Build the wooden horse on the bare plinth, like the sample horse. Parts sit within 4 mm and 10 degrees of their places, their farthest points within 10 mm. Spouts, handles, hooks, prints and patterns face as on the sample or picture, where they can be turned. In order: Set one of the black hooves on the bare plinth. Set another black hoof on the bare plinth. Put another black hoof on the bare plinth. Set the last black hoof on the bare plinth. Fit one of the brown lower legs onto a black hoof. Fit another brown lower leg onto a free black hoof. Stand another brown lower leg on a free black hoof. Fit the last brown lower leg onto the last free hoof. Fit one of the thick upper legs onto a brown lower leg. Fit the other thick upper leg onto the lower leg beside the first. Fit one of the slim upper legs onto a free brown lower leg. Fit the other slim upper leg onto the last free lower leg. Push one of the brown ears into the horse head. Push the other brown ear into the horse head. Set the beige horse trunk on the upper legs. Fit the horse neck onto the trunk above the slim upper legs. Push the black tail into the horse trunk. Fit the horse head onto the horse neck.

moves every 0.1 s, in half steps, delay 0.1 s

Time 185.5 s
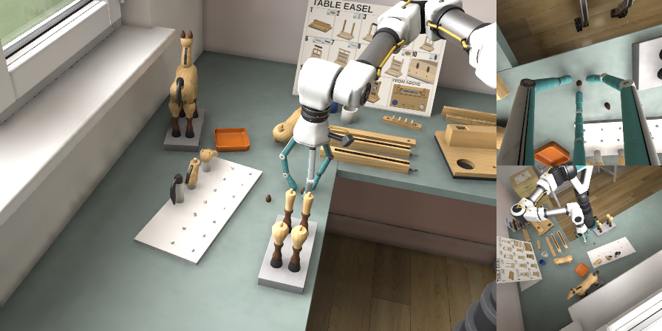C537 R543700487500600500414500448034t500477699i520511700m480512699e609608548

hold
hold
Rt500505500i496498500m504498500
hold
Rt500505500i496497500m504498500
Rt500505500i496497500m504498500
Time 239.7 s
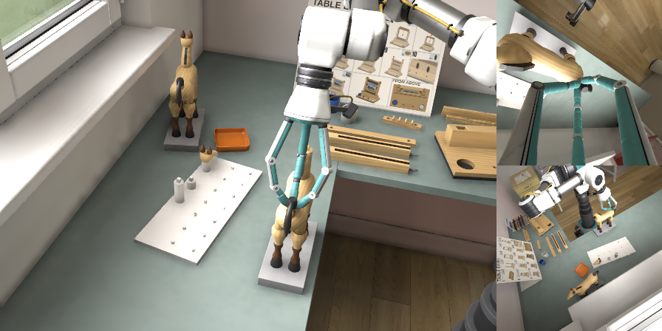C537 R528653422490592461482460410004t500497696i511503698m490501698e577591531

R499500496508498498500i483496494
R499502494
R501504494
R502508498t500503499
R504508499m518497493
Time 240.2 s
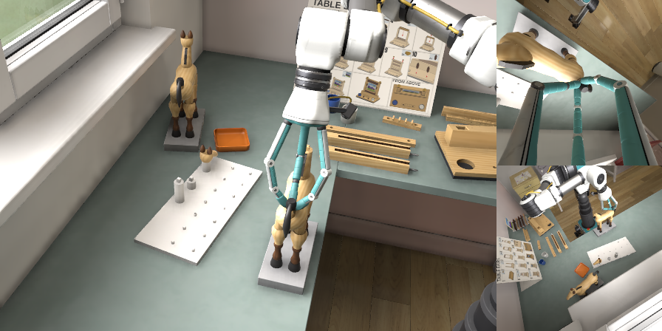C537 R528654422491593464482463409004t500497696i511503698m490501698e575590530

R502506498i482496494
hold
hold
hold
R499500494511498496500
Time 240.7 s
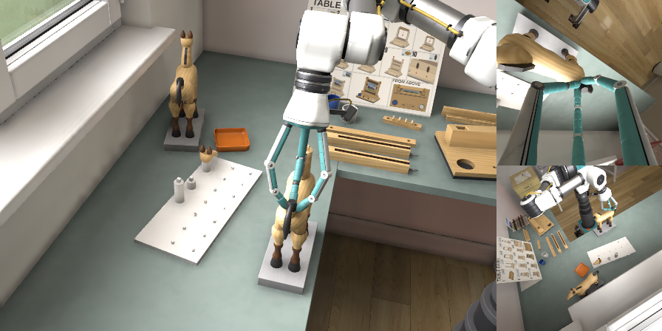C537 R528655422491593464482463409004t500497696i511504698m490501698e575591530

R498500492519496494500m519497493
R498500492519496494500
R501500494
Ri482495493
hold
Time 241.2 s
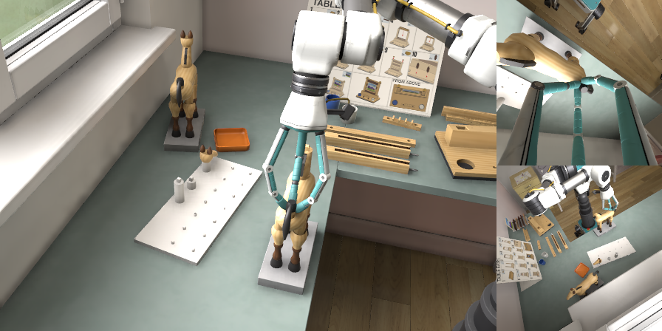C537 R528655422494596472483472406004t500497696i511504699m490502698e570587525

Rm519498493
R502500498504500499500t500502499i486496495m514498495
R501498496516500497500t500501500i495499499m505499499
R500496492529500494500t500499500i501500500m499500500
R500496490539500492500t500498500i501500500e444448423
R500496488541500492500t500497500i501501500m499501500e445448419
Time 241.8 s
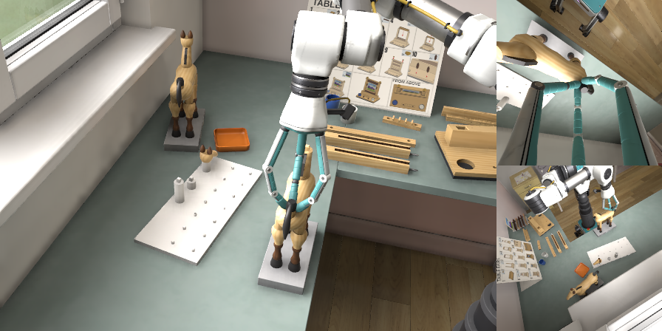C537 R528655423496598482482482403006t500497696i513505699m489502699e564582518

R500496492531500494500t500497500i502501500m499501500e464458440
R501496494t500492501i505504500m495504500e481478465
R501492494508500498500t500489502i505504500m494506500e490492482
R500488490t500489503m496506501e494496489
R499480484i500502501m498504501
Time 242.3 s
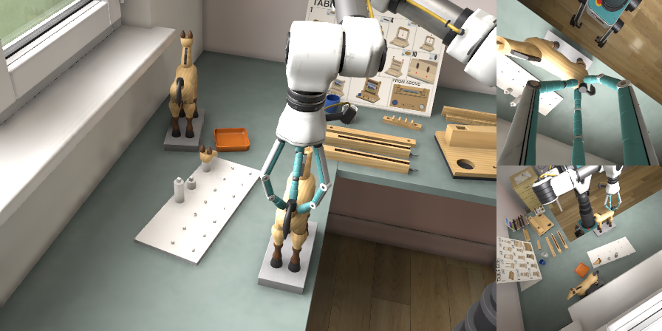C537 R528654422500600500482500402022t500486697i518509699m483507699e559576508

R500478482t500496502
R501482485m500501500
R500490492
Rt500499500
hold
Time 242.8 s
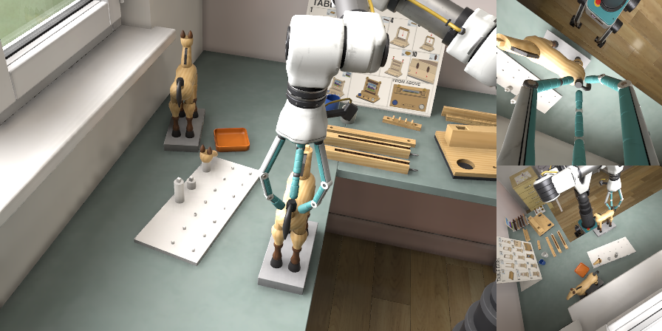C537 R527651420500600500482500402027t500480700i517510700m483510699e558575506

hold
R502488500
R500478500
R500478500
hold
hold
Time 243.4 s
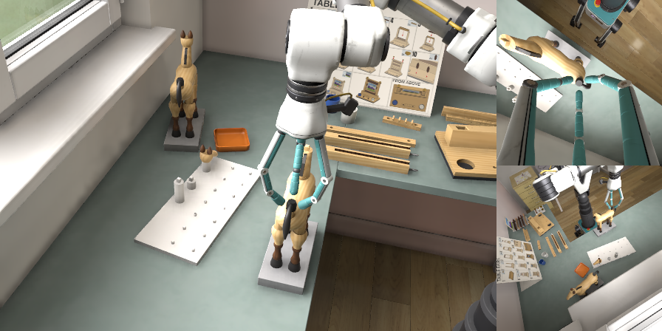C537 R527648420500600500482500402028t500480700i517510700m483510699e558573506

hold
Rt500503500i497498500m502499500
Rt500505500i495497500m504498500
Rt500505500i495497500m504498500
Rt500505500i495497500m504498500
Rt500505500i495497500m504498500
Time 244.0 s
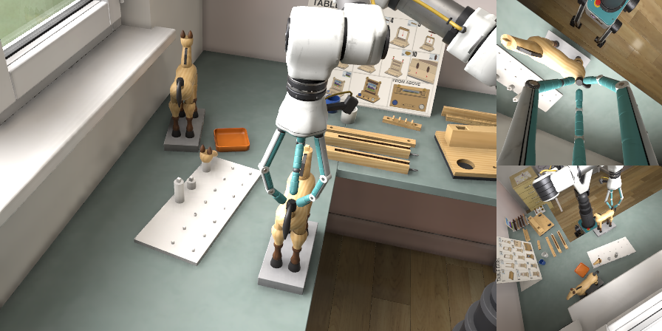C537 R527648420500600500482500402018t500485700i513507700m486508699e558573506

Rt500505500i495497500m504498500
Rt500505500i495497500m504498500
Rt500505500i495497500m504498500
Rt500505500i495497500m504498500
R502498500t500505500i499499499m504497500
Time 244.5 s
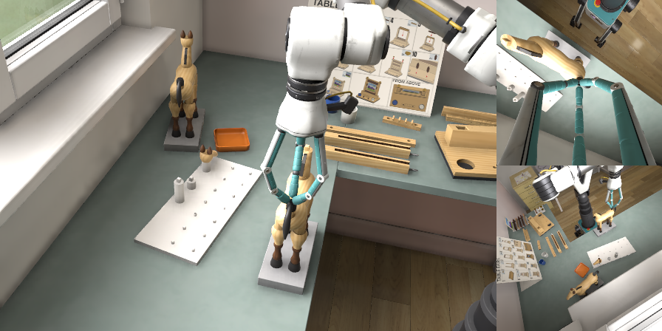C537 R527648420500600500482500402003t500493700i506503700m492505699e558573506

Rt500504500m504497500
Rm504497500
R502498498t500505498i492495498m505497498
Rt500506497i491495497m505497497
Rm505497497
R502500498i492495497
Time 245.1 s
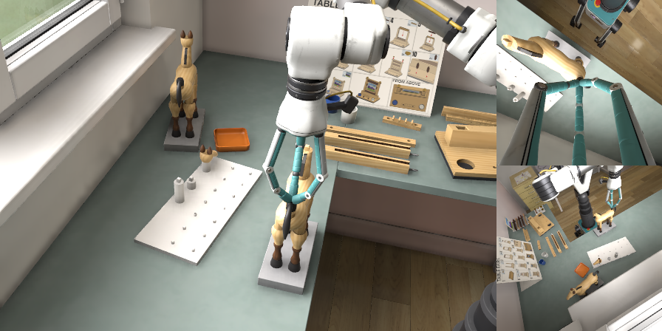C537 R527648421500600500482500402000t500496699i504504700m494504699e558573507

R502504498
R503508495
R503512495
R504516497
R502518498t500509497i489492495m510494496
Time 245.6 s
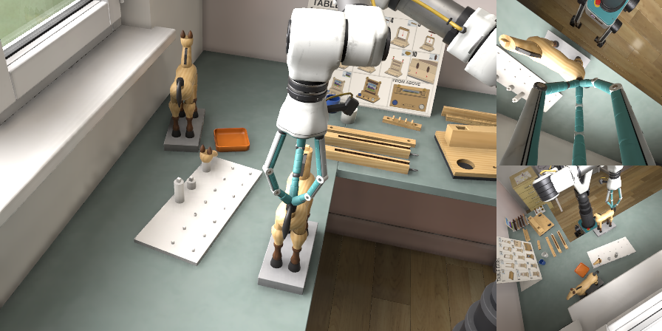C537 R528649420500600500482500402000t500495699i504504700m494503699e558574506

R502518498t500512496i484490493m515492494
R502518498
Rm514492494
hold
hold
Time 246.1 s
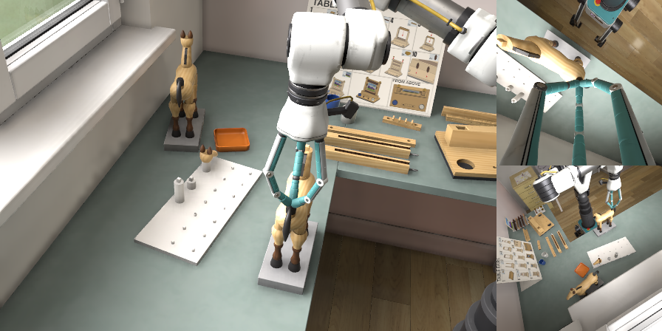C537 R528650420499600500482500402000t500496699i504503699m495503699e558575506

R502498498
R502484498
R502482498
Rt500512495
R504492497
R502496498
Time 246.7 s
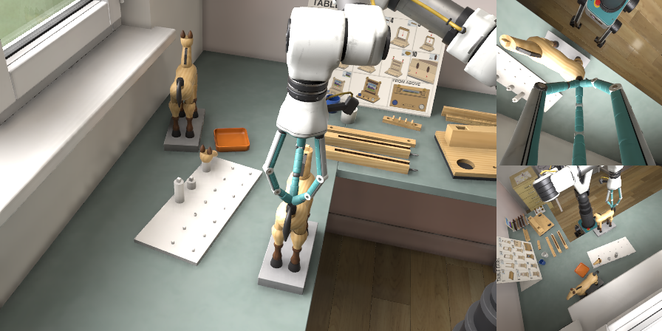C537 R528648420500600500482500402000t500496699i504504700m495503699e558574506

hold
hold
hold
R492490514500494500500t500508496i488491494m511493495
R482484534500488500500t500494499i502500498m498501498
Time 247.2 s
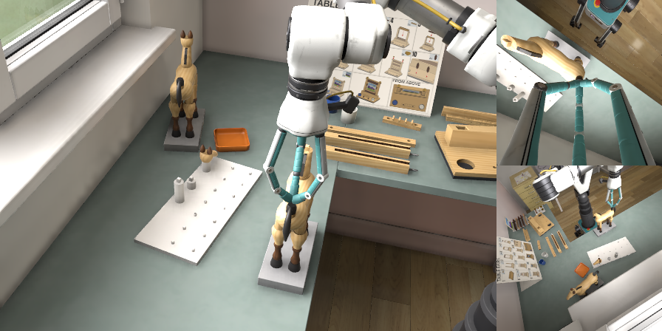C537 R527648421500600500483500401000t500496699i504504700m495503699e558574507

R468488563500482500500t500479500i517509500m485509500e529510543
R456502588500476500500t500476501i522512501m480512501
R447516602500472500500i518511501
R444526609500470500500
R442532611500470502500t500499500i502501500m498501500
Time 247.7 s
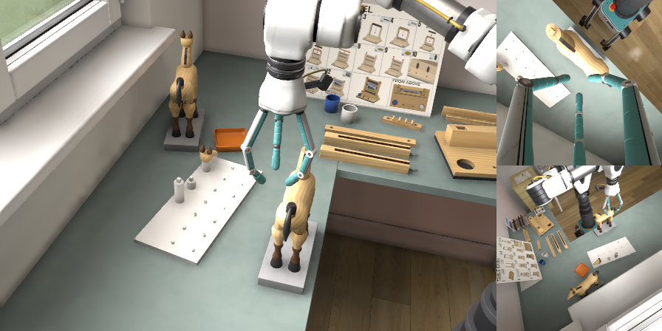C537 R518649439500600499500499400045t500471700i525515700m475514700e565579518

R442534609502470502500
R444536609502468502500e530538541
R443538607502468502500e530534537
R443540607502468502500e527532532
R445540606502470502500
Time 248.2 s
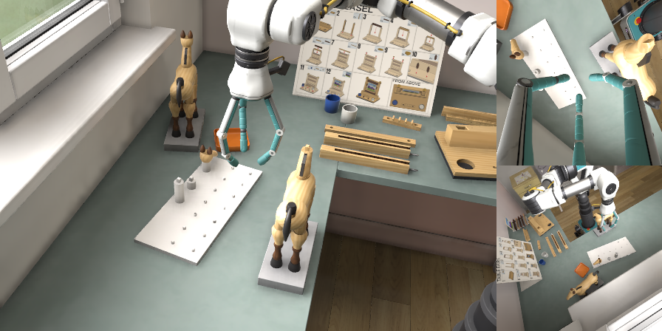C537 R505657463500600499524499403045t500471700i525515700m475514700e572587526

R445540606502470502500
R445544606500470502500
R445546606500468502500
R445546606500468502500
R447548602502470502500e496528501
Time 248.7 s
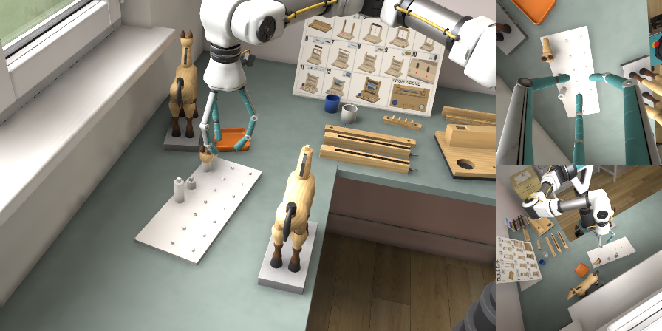C537 R493667487500600499545499411045t500471700i525515700m475514700e574595530

R448548598502472502500e493524497
R458548579502476502500
R470542557500480502500
R485528529
R496514511
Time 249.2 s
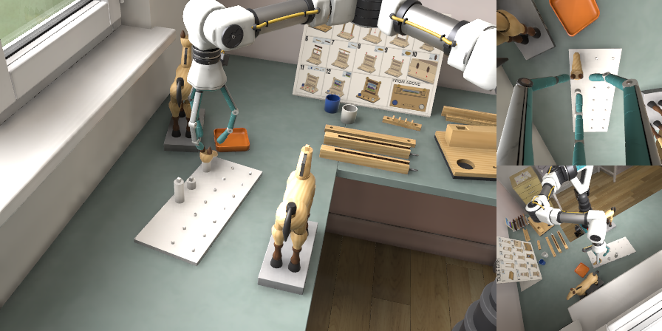C537 R484677503500600499560499420045t500471700i525515700m475514700e573600529

hold
hold
hold
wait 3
R500494498
hold
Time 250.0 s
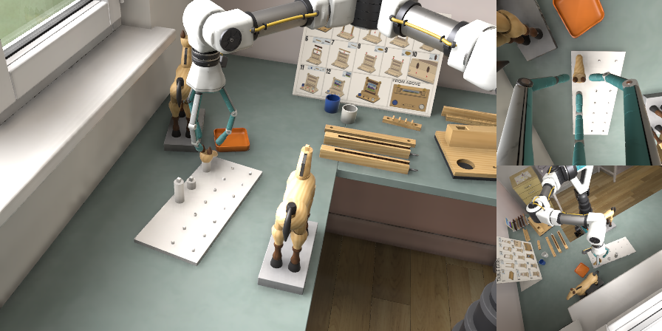C537 R484678504500600499560500420045t500471700i525515700m475514700e573600529

hold
hold
R504514497
R506530499502500500500
R506542499
R504542499
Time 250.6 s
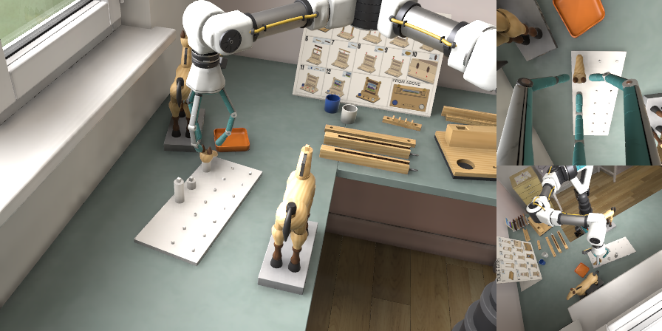C537 R484681504500600500560500420045t500471700i525515700m475514700e573602529

R504534497
R502526498
R502514498
hold
hold
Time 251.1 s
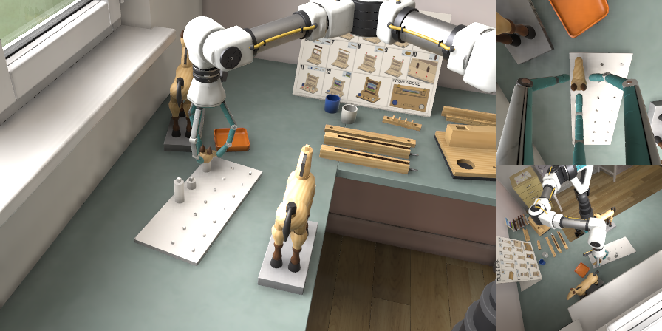C537 R484688504500600500560500420045t500471700i525515700m475514700e573605529

hold
Rt500506500i495497500m505497500
Rt500511500i490494500m510494500
Rt500501499i498498499m502499499
Rt500507498i491494497m509495497
Rt500513496i484491494m516491494
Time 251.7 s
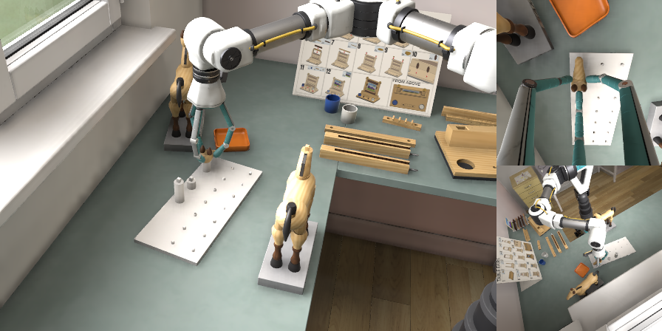C537 R484688504500600500560500420032t500477699i519511699m481511699e573605529

Rt500523493i473485490m526485490
hold
R503492495
R503486495t500519494m524485490
R503478495
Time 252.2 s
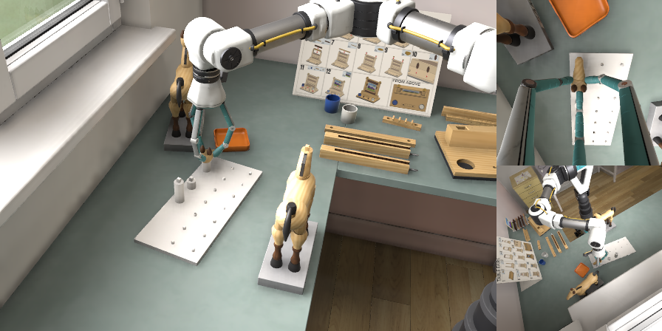C537 R484687504500600500560500420026t500480698i516510698m484510698e573604529

R504476497
hold
hold
hold
hold
hold
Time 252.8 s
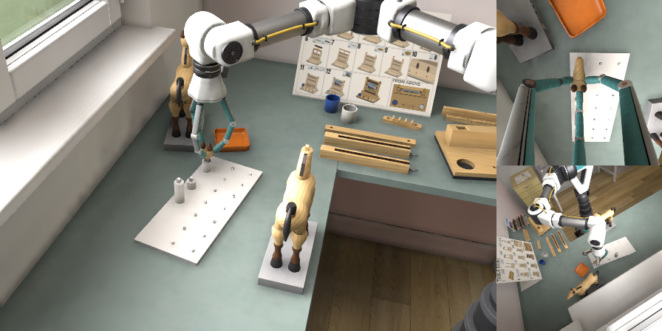C537 R485684504500600500560500420026t500480698i516510698m484510698e573603530

R508474490500498500500e502486502
R517448482e507472505
R536424464500496500500
R555416448500494500500
R569418436500494498500
R574420429500492498500m523484490
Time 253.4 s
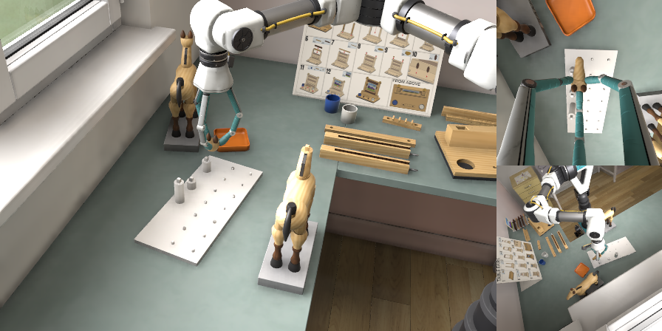C537 R491673497499600500562500422026t500480698i516510698m484510698e577596533

R577424426500494498500
R579426423500492498500e525466511
R581428425500494498500e522462508
R579428423500492498500
R580432421500494498500
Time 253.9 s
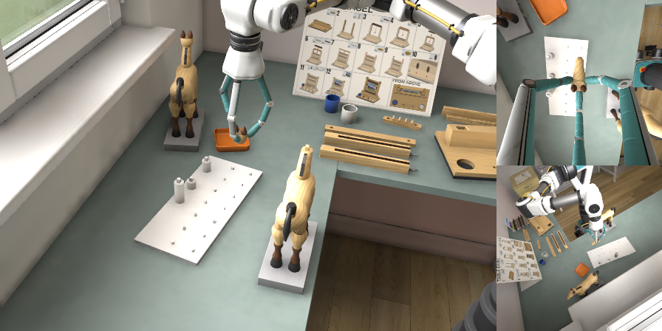C537 R507657482500600500566500425026t500480698i516510698m483510698e583589535

R580434421500492498500
R582434421498494498500
R582436421497494496500e505462493
R582440421499494496500e504460491
R579448423500492498500i477485490m524485490e502460487
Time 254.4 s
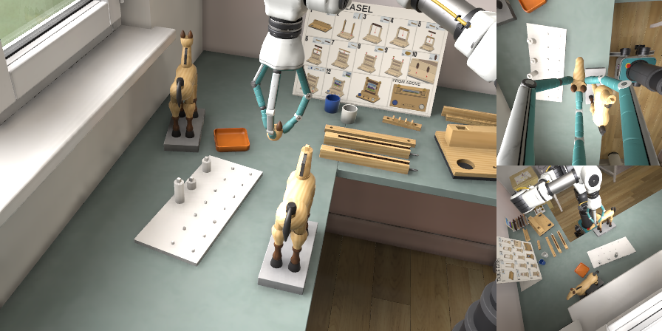C537 R525643465500600500570499428026t500480698i516510698m483510698e584581534

R567464436
R552486451500496498500
R527496472
hold
hold
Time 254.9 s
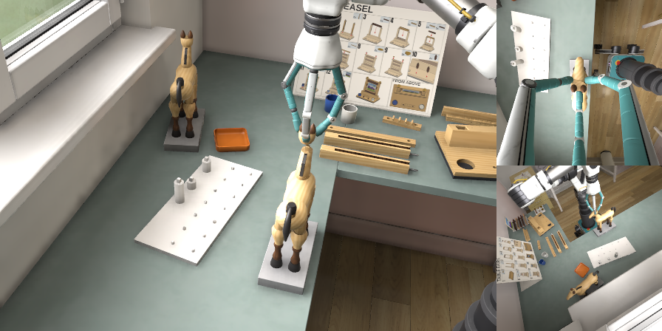C537 R536638455501600500572499431026t500480698i516509698m484510698e583576532

hold
hold
hold
R501502496498498500500
R501508496
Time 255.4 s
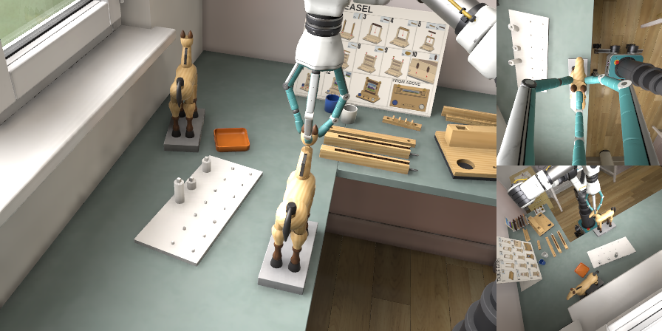C537 R537638454501600499572499431026t500480698i516509698m484510698e583576532

R501512496498498502500
R502512498
R502514498
R502516498
R500518498
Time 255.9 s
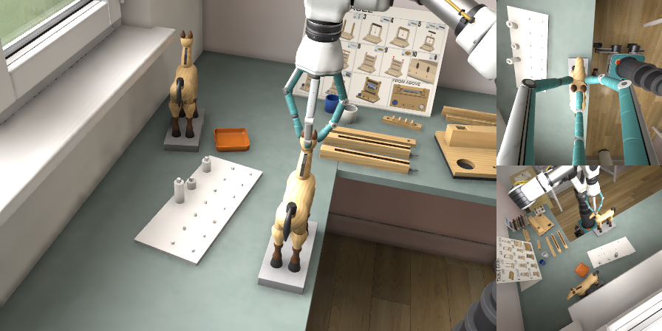C537 R537641454500600499573499432026t500480698i516509698m484510698e583578533

R500520498
R500522498
R502520498
hold
hold
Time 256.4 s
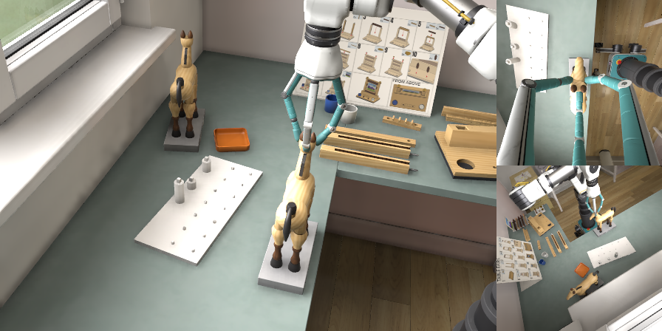C537 R536643454500600499573499431026t500480698i516509698m484510698e583579533

R502514498
Ri476486490m523486491
hold
R502512498
R502504498
R504498497
R504496497
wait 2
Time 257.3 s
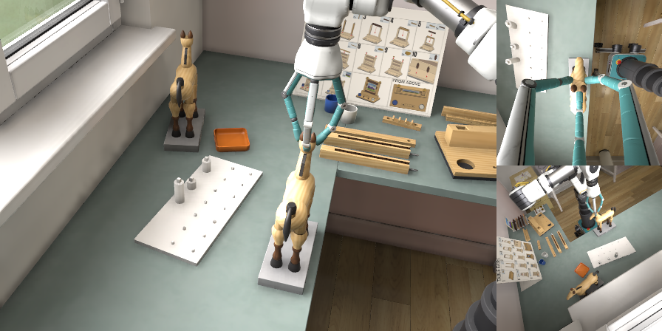C537 R536642454500600498573499431026t500480698i516509698m484510698e583579533

Rt500515495i482489493m518489493
R502490498t500505499i494496498m506496498
R502466498t500499500i501500500m499500500
R502438502t500499500i501500500m499501500e514468497
R507420517503500506500t500498500i502501500m499501500
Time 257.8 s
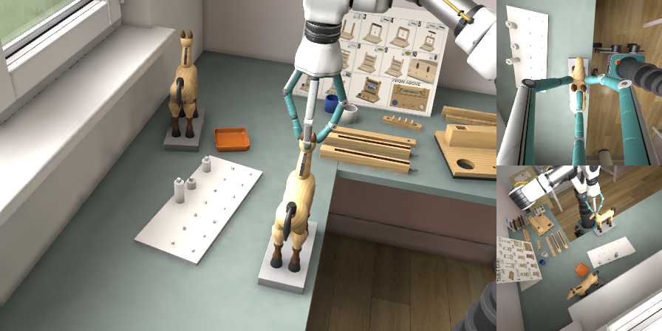C537 R536638454500600498573499431026t500480698i516509698m484510698e583577532

R516418538504500511500t500492501i508505501m493504501
R523424567505500515500t500486501i513508501m488506501
R530428590506500519500t500482501i516509501m484508501
R531440596505500517500i513507500m487507500
R527454584505500515500m492504500
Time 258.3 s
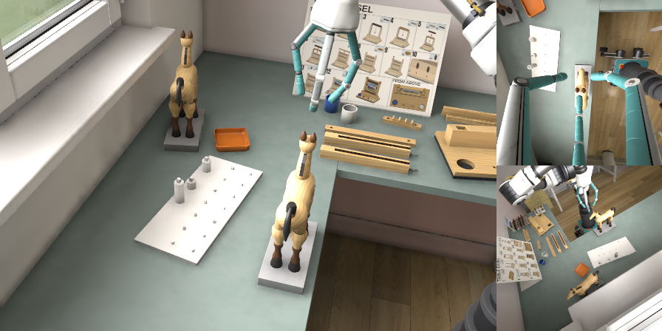C537 R540622469489599501572509432064t500461700i533519699m468519699e599574539

R519472553i503502500m497502500
hold
hold
hold
hold
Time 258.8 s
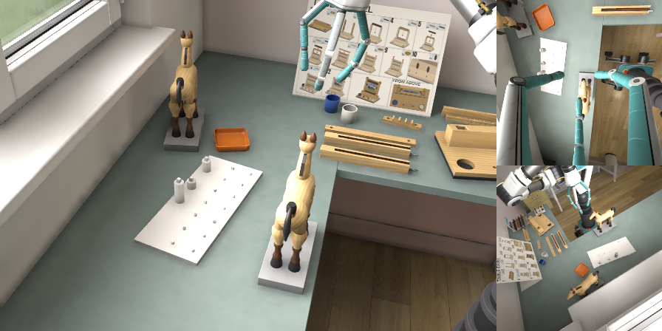C537 R542619476486599503572512432069t500459700i536521699m465520699e605576542

hold
hold
hold
hold
hold
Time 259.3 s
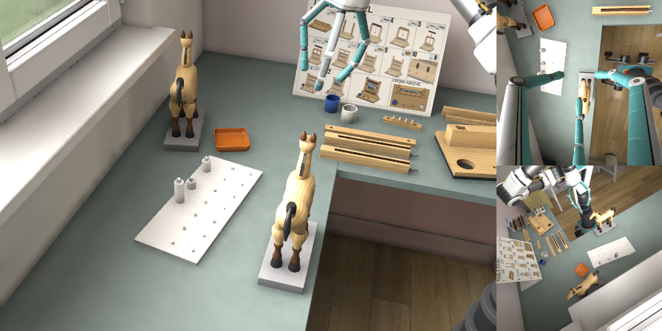C537 R542619476486599503572512432069t500459700i536521699m465520699e605576542

hold
hold
hold
hold
hold
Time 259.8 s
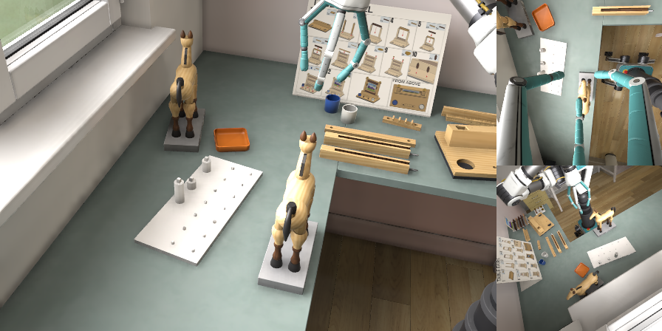C537 R542619476486599503572512432069t500459700i536521699m465520699e605576542

done
